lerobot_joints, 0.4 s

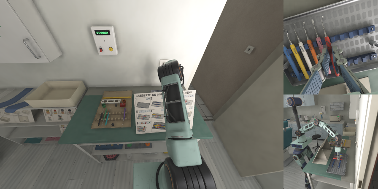R joints -2 61 -32 63 31 64 -30, 654 -154 56, 0 -1 -100, 0 -100 1, 10. Torso joints 422. Base. Camera 2 132 683, 72 -3 -69, -4 -100 0
{"j1.pos": -1.9, "j2.pos": 61.3, "j3.pos": -31.8, "j4.pos": 62.6, "j5.pos": 30.8, "j6.pos": 63.6, "j7.pos": -29.5, "grip.pos": 7, "t1.pos": 422.0, "forward.pos": 0.0, "left.pos": 0.0, "turn_left.pos": 0.0}

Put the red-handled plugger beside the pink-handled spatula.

{"j1.pos": -1.7, "j2.pos": 62.1, "j3.pos": -31.5, "j4.pos": 62.4, "j5.pos": 30.9, "j6.pos": 62.8, "j7.pos": -29.5, "grip.pos": 5, "t1.pos": 422.0, "forward.pos": 0.0, "left.pos": 0.1, "turn_left.pos": 0.0}
